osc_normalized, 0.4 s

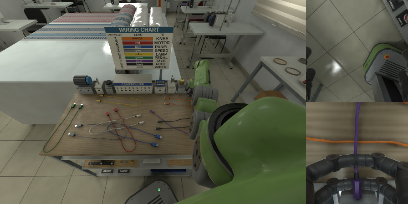R 498 -623 26, -2 2 -100, 51 86 1, 0, tips 18 -6 130, 18 4 130, -18 11 129, -18 -12 129. L 297 500 26, 0 0 -100, 38 -93 0, 126, tips 18 74 147, 18 -74 147, -18 -74 147, -18 74 147. Base. Head -30 50. Camera 95 -37 700, 56 -32 -76, -50 -87 0

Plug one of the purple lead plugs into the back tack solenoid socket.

[0.015, -0.007, 0.004, 0.000, 0.000, 0.000, 1.00, 0.000, 0.000, 0.000, 0.000, 0.000, 0.000, 0.000, 0.000, 0.000, 0.000, 0.000, 0.000, -0.004, 0.003, 0.000, 0.000, 0.000, 0.000, -1.00, 0.000, 0.000, 0.000, 0.000, 0.000, 0.000, 0.000, 0.000, 0.000, 0.000, 0.000, 0.000, -0.001, 0.001, -0.001, 0.000, 0.000]
